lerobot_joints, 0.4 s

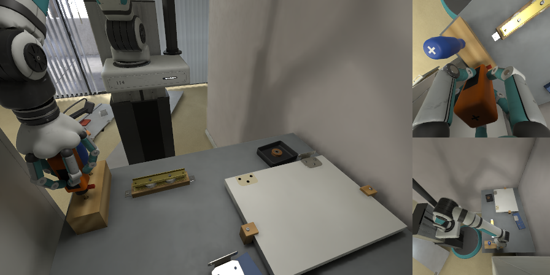R joints 17 27 106 -4 48 -14, 542 -158 167, -5 -4 -100, 100 -1 -5, 39, tips 0 -30 147, 26 -6 145, 4 24 144, -17 22 146, -28 -10 146. Torso joints 767. Camera 923 31 493, -76 26 -59, 31 95 1
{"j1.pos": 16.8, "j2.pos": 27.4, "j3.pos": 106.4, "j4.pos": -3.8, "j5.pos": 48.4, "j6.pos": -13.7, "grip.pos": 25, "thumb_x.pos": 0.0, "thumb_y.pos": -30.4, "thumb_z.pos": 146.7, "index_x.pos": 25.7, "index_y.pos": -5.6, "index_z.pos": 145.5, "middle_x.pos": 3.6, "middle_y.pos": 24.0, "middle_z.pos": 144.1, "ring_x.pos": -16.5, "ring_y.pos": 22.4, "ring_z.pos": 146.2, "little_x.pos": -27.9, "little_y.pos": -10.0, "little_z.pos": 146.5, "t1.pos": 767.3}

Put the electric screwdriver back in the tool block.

{"j1.pos": 16.9, "j2.pos": 27.5, "j3.pos": 106.5, "j4.pos": -3.8, "j5.pos": 48.4, "j6.pos": -13.8, "grip.pos": 27, "thumb_x.pos": 0.0, "thumb_y.pos": -33.1, "thumb_z.pos": 145.7, "index_x.pos": 28.4, "index_y.pos": -6.4, "index_z.pos": 145.0, "middle_x.pos": 6.4, "middle_y.pos": 26.4, "middle_z.pos": 143.6, "ring_x.pos": -17.9, "ring_y.pos": 25.0, "ring_z.pos": 145.7, "little_x.pos": -30.0, "little_y.pos": -10.4, "little_z.pos": 145.5, "t1.pos": 767.1}
